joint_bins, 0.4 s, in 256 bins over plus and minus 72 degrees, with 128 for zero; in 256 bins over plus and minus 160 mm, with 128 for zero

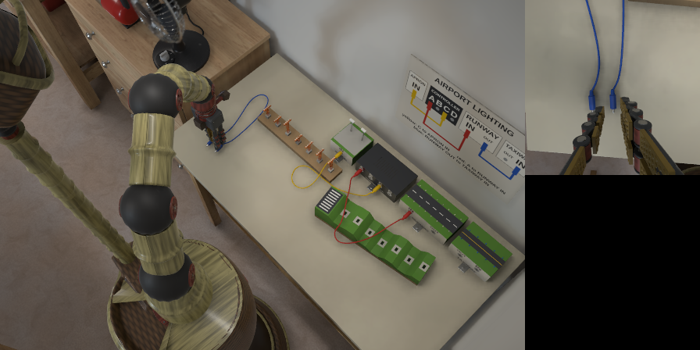R joints -47 21 38 88 0 33 -144, 411 409 65, 0 0 -100, 19 -98 0, 24. Torso joints 247. Base. Camera 59 -480 1571, 23 40 -89, 78 -62 -8

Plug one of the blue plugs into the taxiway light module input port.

129 135 129 123 128 124 127 47 128 128 128 128
